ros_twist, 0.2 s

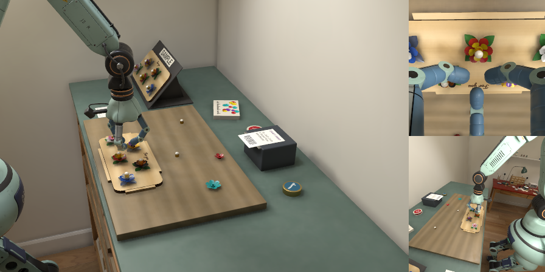R 361 -47 79, 0 1 -100, 51 86 1, 21, tips 0 -18 133, 16 10 133, -16 9 133. Base. Camera 172 -1209 761, 30 82 -49, 94 -33 1

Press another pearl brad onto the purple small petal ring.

twist: {linear: {x: 0.237, y: -0.023, z: 0.012}, angular: {x: 0.00, y: 0.00, z: 0.00}}
gripper: {position: 0.021}
thumb: {thumb_x: 0.000, thumb_y: 0.000, thumb_z: 0.000}
index: {index_x: 0.000, index_y: 0.000, index_z: 0.000}
middle: {middle_x: 0.000, middle_y: 0.000, middle_z: 0.000}
cmd_vel: {linear: {x: 0.000, y: 0.000}, angular: {z: 0.00}}
